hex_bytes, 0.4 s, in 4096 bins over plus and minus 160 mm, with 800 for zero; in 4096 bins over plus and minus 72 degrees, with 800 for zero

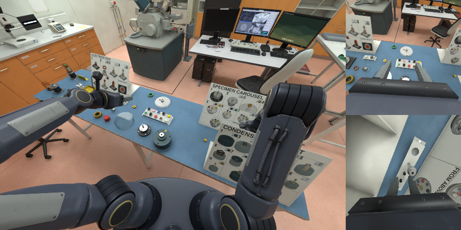R 442 656 349, 0 100 0, -11 0 99, 26. L -241 394 445, 29 58 76, 93 0 -36, 66. Base. Camera 726, 0 77 64, 100 0 0

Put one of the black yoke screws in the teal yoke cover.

802806840800800800C297FC7FB80680080080066D800800800
